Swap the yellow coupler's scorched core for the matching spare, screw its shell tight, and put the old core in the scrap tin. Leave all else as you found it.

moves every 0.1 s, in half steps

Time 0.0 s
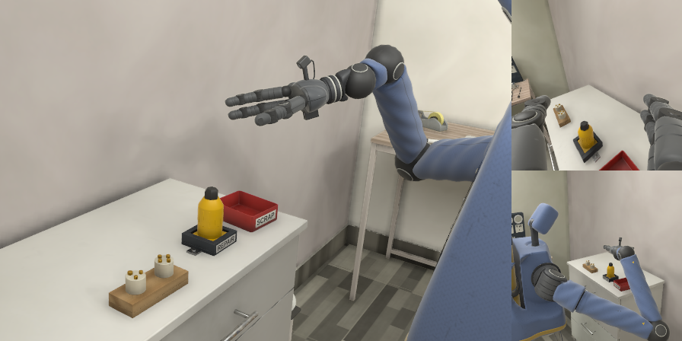C520 R501572536410524465467512593152t500408677i515590678m485590678e623623631

R500498496
B499504500
B496514500
R498498495 B492528500
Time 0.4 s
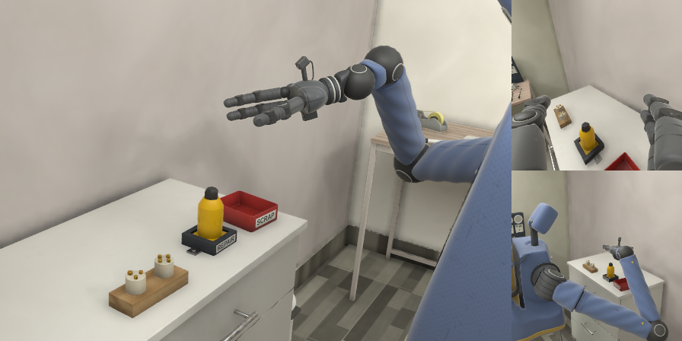C520 R499572533410524464467513593152t500408677i515590678m485590678e622623629

B489541499
B486550499
B484556499
B484559500
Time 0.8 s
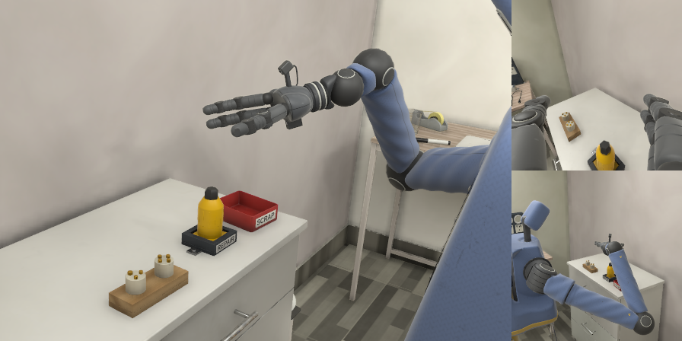C520 R489572512410524465467512594152t500408677i515590678m485590678e612623610

B484558500
B485553500
B488544499
B491533499
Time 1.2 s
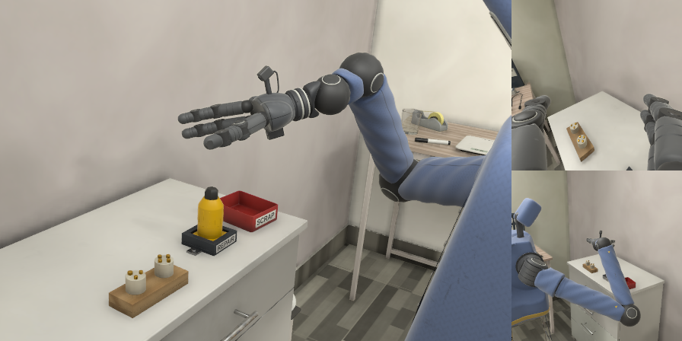C520 R479572493409524465467512594152t500408677i515590678m485590678e603623590

B495519500
hold
hold
hold
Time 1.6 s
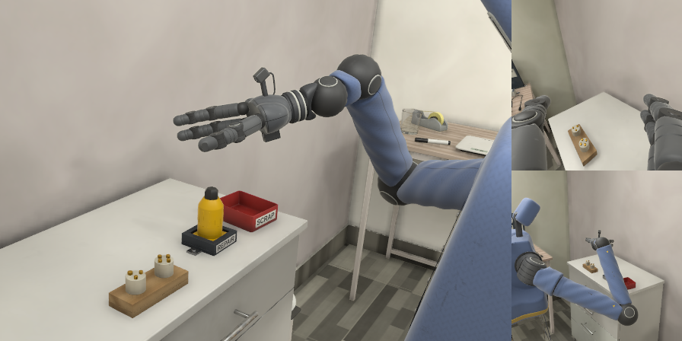C520 R478572491409524465467513594152t500408677i515590678m485590678e601624585

hold
hold
hold
hold
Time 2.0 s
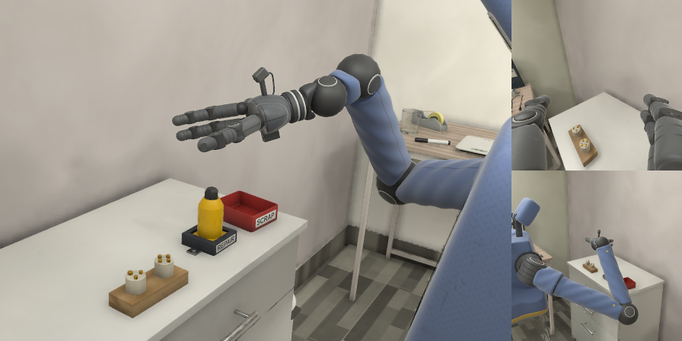C520 R478572490410524465467512594152t500408677i515590678m485590678e600623585

R500500500491502496500t500503500i500497500m500497500
R497502501479506493500t500512500i500489500m500489500
R498504504465512486500i500488500m500488500
R498508505452516480500t500510499i500489499m500489499
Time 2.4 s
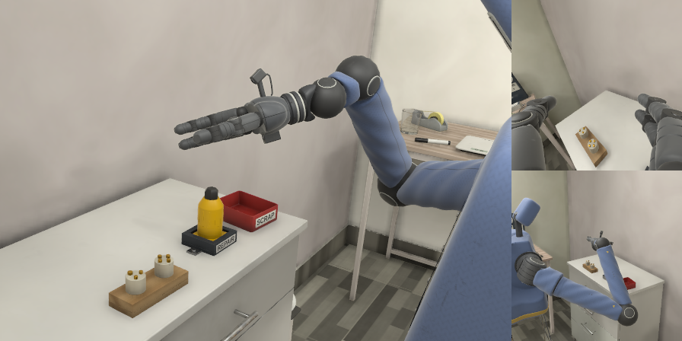C520 R478573492409524466474533591137t500419677i515579679m485579679e601624585

R498510510441518475500t500508499i500490499m500490499
R497512512432522471500t500507500i500489500m500489500
R497510512430524470500t500506500i500488500m500488500
R497512512428524469500t500506500i500488500m500488500
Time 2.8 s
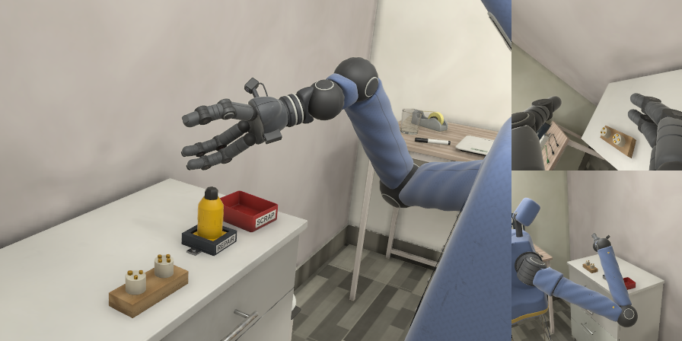C520 R477576495409526467499576565115t500428677i515565678m485565678e603625585

R499512513429526468500t500507500i500488500m500488500
R499512513431526468500t500508500i500488500m500488500
R499510511432528467500t500508500i500488500m500488500
R499512511430528466500t500509500i500495500m500495500
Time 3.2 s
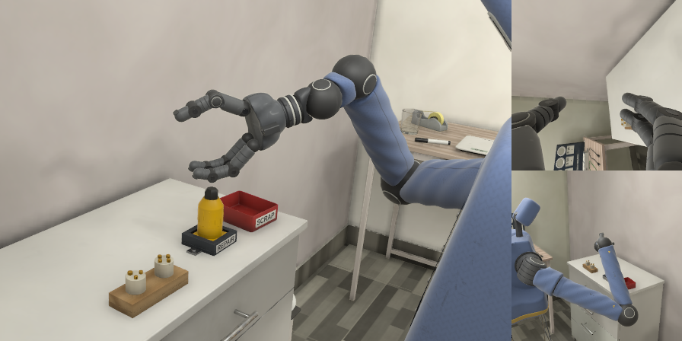C520 R477579498410532470528595516092t500437677i515551678m485551678e603623586

R501510512431530464500t500509500i500495500m500495500e508470512
R500512513433532463500t500510500i500496500m500496500e520444524
R500510513433534463500t500510500e514438522
R501510512435536464500t500501500i500497500m500497500
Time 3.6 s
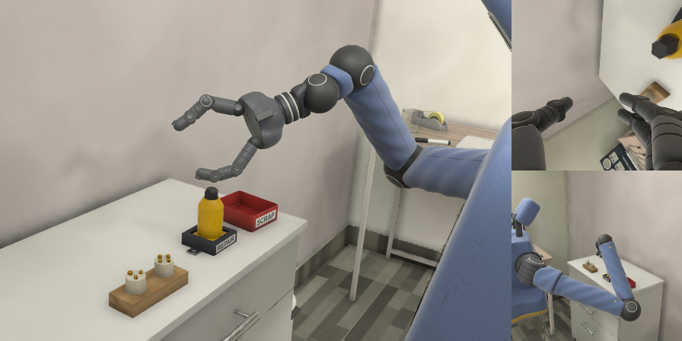C520 R477583501413541473549578461076t500449677i515547678m485547678e604613590

R502510510436538462500t500510499i500490499m500490499
R502510510437540460500t500503500i500498500m500498500
R504510511439542459500t500513498i500493499m500493499
R504510511442546458500t500499500i500505500m500505500
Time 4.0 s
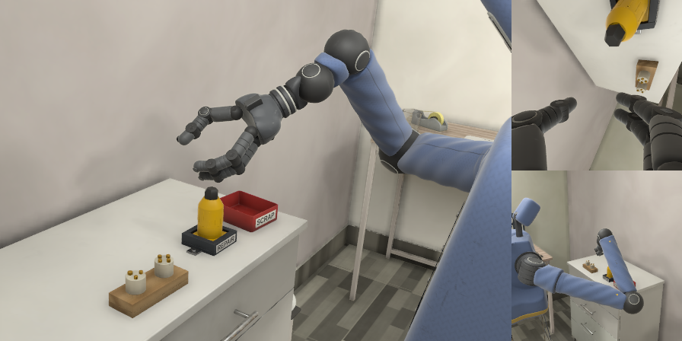C520 R478586505419553476547535419062t500457676i515541677m485541677e600604591

R504510511443548456500
R502508510445550457500i500505501m500505501e478430505
R504510511449554457500e498404514
R504508511453558459500e503380512
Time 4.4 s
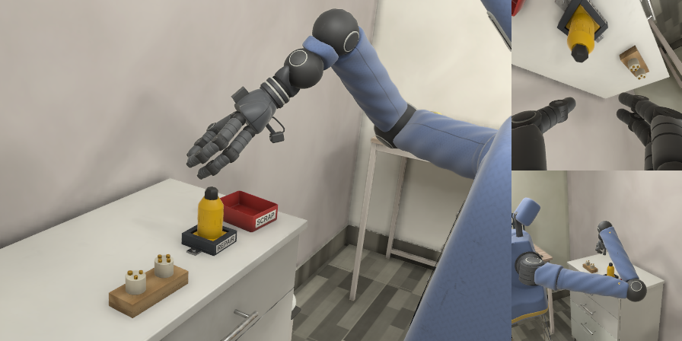C520 R478589508429568481515488402072t500452676i515547678m485546678e596588593

R505508509457558459500
R505506509459558459500
R503510508464558459500e502378496
R505508509467560461500e501374489
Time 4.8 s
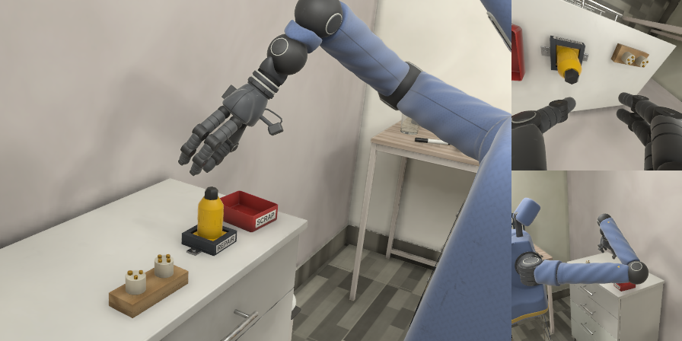C520 R479592510444582486466463414072t500452676i515546678m485546678e594563593

R505506509472562461500e489378480
R505508509474566460500e481386474
R505508509479568460500e476386467
R506508507483568459500e469386457
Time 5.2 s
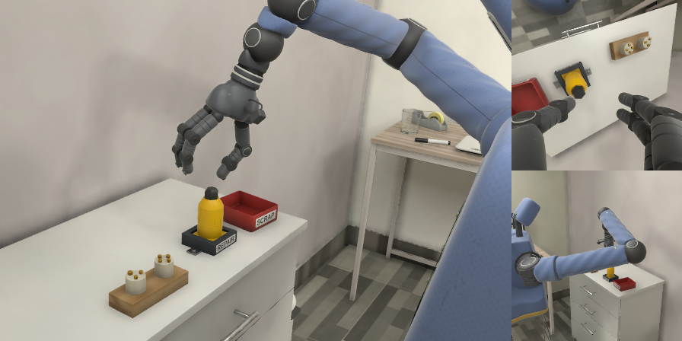C520 R481594512466594492420466449072t500452676i515546678m485546678e590537587

R506506507490566460500e465388451
R506508507493566462500e460394444
R505506504498562466500e460402442
R505506502500552471500e467414443
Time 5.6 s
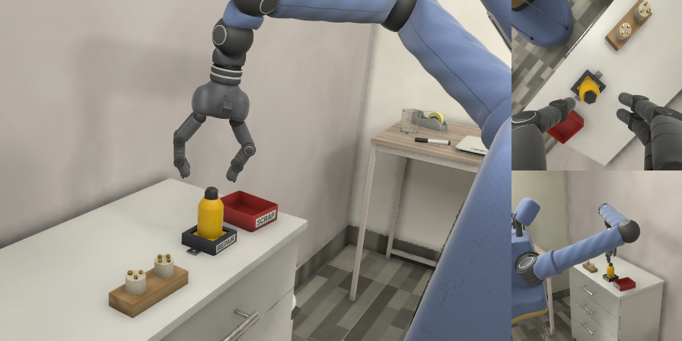C520 R483597514489599498401489493072t500452676i515546678m485546678e582514576

R504504502501538478500e477430450
R502502501502526486500e484452464
R502498501503516493500e488470477
R500498500502508495500e494478484
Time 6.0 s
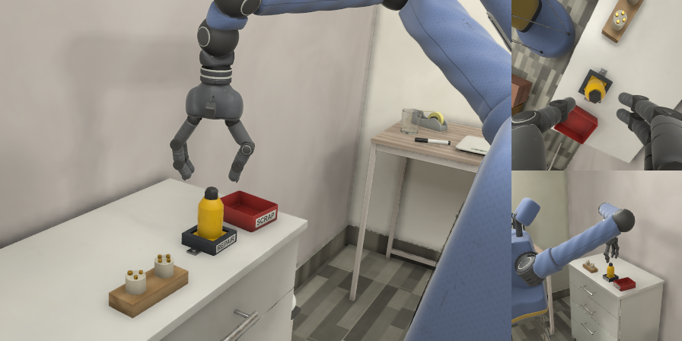C520 R483597515499600500401499511072t500452676i515546678m485546678e578502567

R501500498
Re502494496
hold
hold
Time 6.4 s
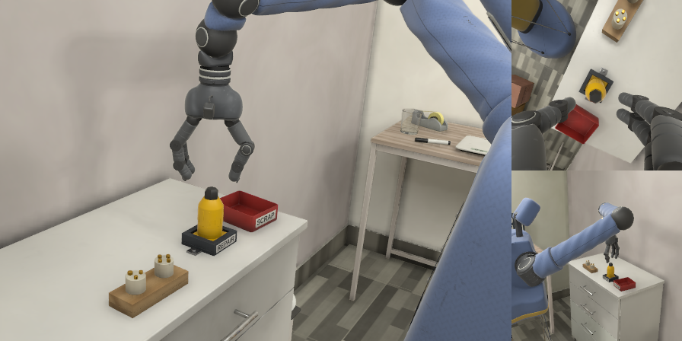C520 R484597515500600500401500512072t500452676i515546678m485546678e578500565

R500498496500502500500
hold
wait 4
R500496496
hold
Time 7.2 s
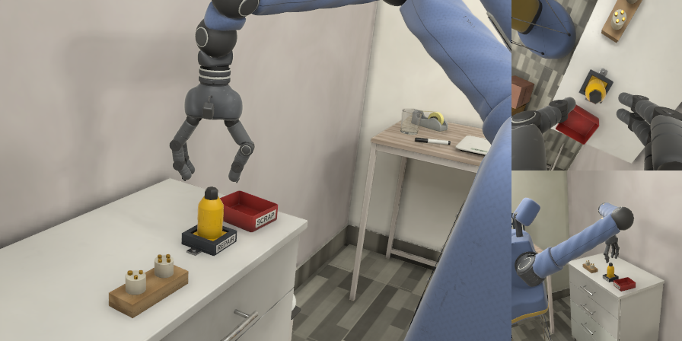C520 R483597515500600500401500513072t500452676i515546678m485546678e578500565

R500496496
hold
hold
R502510496e504492495
R503528497t500504500i500496500m500496500e507480490
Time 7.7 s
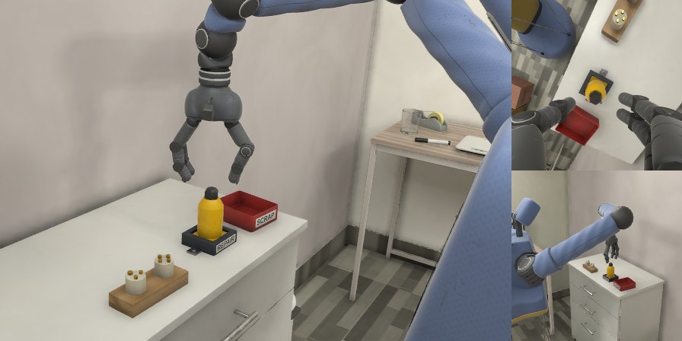C520 R484599515500600500401500513072t500452676i515546678m485546678e578499565

R507548499t500505500i500495500m500495500e506478487
R507562499i500495500m500495500e499496497
R504568500t500505500i500495500m500495500e491522511
R503562499t500507499i500495499m500495499e487534518
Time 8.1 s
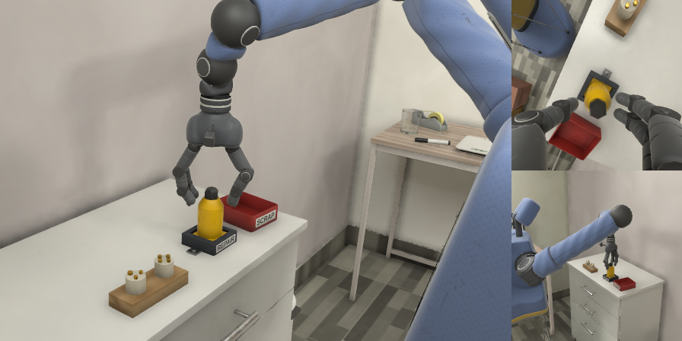C520 R485613515501600500401501513060t500458676i515541678m485541678e577497563

R501546498t500502501i500498500m500498500
R502528496t500506499i500495499m500495499
R502514496t500502500i500497500m500497500
R502506496t500505500i500495500m500495500
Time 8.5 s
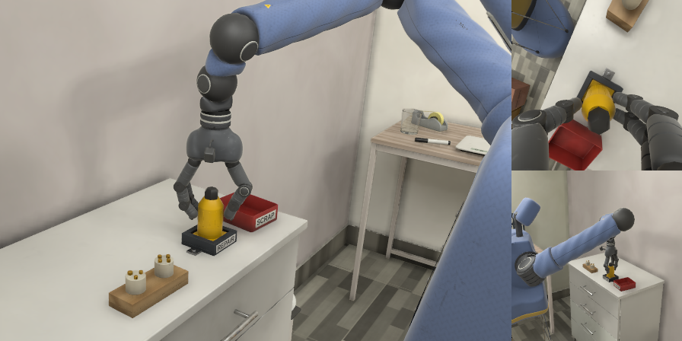C520 R485619515500600500401500513050t500463676i515536678m485536678e575502565

R499502497t500504501i500496501m500496501
Ri500496500m500501500
Rt500499500i500495500m500501500
Rt500504499i500497499m500497499
Rt500515496i500489498m500487498
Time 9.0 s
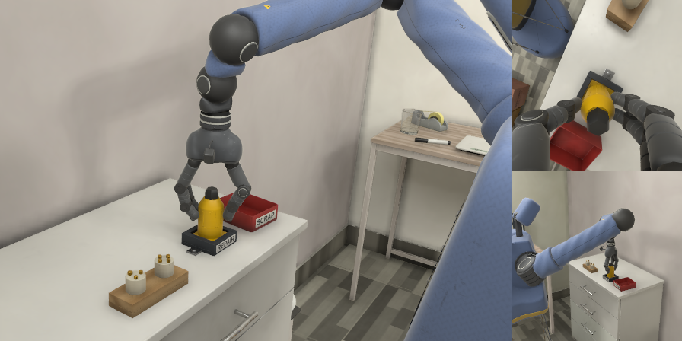C520 R485619515500600500401500513046t500465677i515533678m485534678e575502566

Rt500526492i500482495m500480495
R501498498502498501500t500530489i500477493m500477494
R501496498502484501500
R501496498500464500500t500529489i500477493m500477493
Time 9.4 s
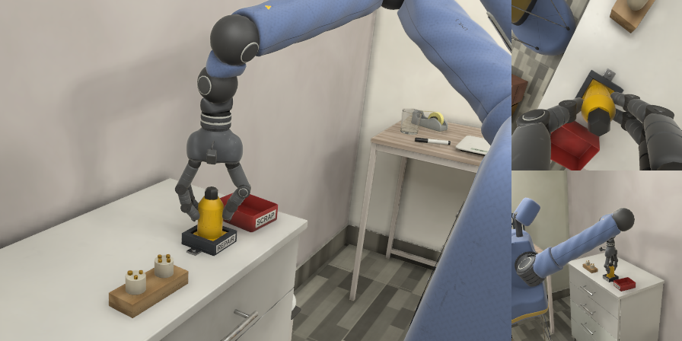C520 R485619515500600500400500505042t500468676i515532678m485532678e575502565

R499496497500440500500e502488492
R499496497501418498500
R501496498501404498500e500480487
R501496498501402498500
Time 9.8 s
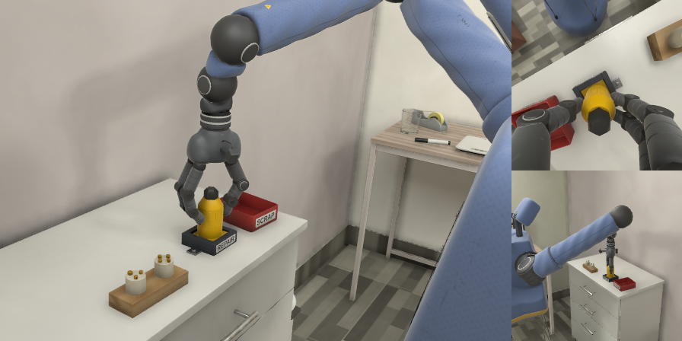C520 R485619515500600500415500447042t500468676i515532678m485532678e576498563

R500498500500402500500e502480486
R499498497500402500500
R499496497501402498500e500480485
R499496497501402498500
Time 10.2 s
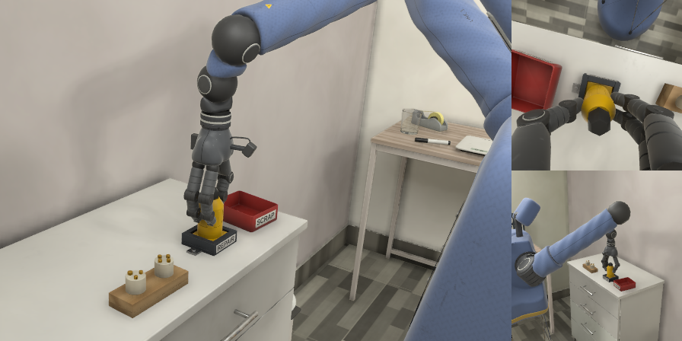C520 R484619515500600500471500404042t500468676i515532678m485532678e576493560

R499498497501402498500e499478482
R499498497501402498500
R499496497501402498500e499478482
R499498497500402500500
